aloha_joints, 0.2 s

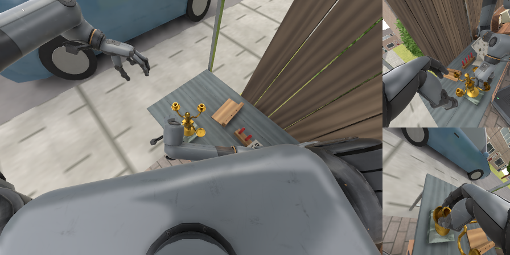R joints 10 19 -69 110 -19 -82 69, 391 39 209, 0 -3 -100, 100 9 0, 24, tips 17 25 124, 25 65 125, 6 66 125, -14 43 56. L joints 74 63 -69 85 140 -72 -59, 553 130 447, -25 -19 -95, 0 98 -20, 67, tips 17 -5 124, 27 -88 125, 6 -88 125, -13 -41 67. Torso joints 843. Base. Head -11 66. Camera 108 -10 834, 40 -8 -91, -19 -98 0
[1.286, 1.099, -1.205, 1.480, 2.451, -1.259, -1.027, 0.70, 0.017, -0.005, 0.124, 0.027, -0.088, 0.125, 0.006, -0.088, 0.125, -0.013, -0.041, 0.067, 0.180, 0.340, -1.203, 1.912, -0.329, -1.435, 1.203, 0.25, 0.017, 0.025, 0.124, 0.025, 0.065, 0.125, 0.006, 0.066, 0.125, -0.014, 0.043, 0.056, 0.843, 0.000, 0.000, 0.000, -0.193, 1.152]

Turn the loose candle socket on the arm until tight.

[1.285, 1.096, -1.205, 1.477, 2.451, -1.260, -1.029, 0.70, 0.017, -0.005, 0.124, 0.027, -0.088, 0.125, 0.006, -0.088, 0.125, -0.013, -0.041, 0.067, 0.285, 0.529, -1.224, 2.012, -0.055, -1.172, 0.874, 0.31, 0.017, 0.022, 0.124, 0.026, 0.070, 0.125, 0.006, 0.070, 0.125, -0.014, 0.042, 0.058, 0.844, 0.000, 0.000, 0.000, -0.193, 1.152]
